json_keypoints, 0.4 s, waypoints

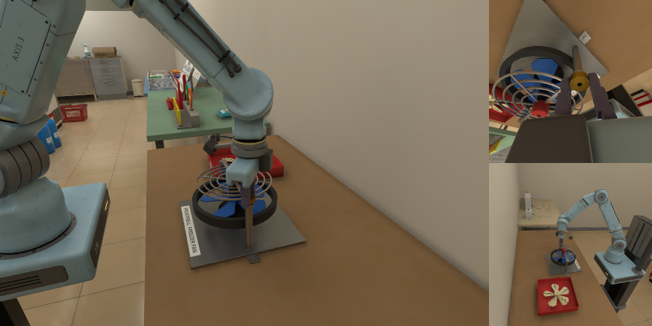R 515 -157 139, 1 0 -100, -58 -82 0, 25. Base. Camera 356 -621 429, 28 87 -41, 95 -31 -2
{"arm": {"points": [514.4, -156.5, 258.9, 528.0, -138.3, 139.0, 502.1, -174.9, 138.9]}, "base": [0.0, 0.0, 0.000]}

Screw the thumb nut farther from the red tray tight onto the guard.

{"arm": {"points": [520.5, -167.9, 258.9, 538.8, -167.2, 138.9, 502.7, -167.0, 138.8]}, "base": [0.0, -0.1, 0.000]}
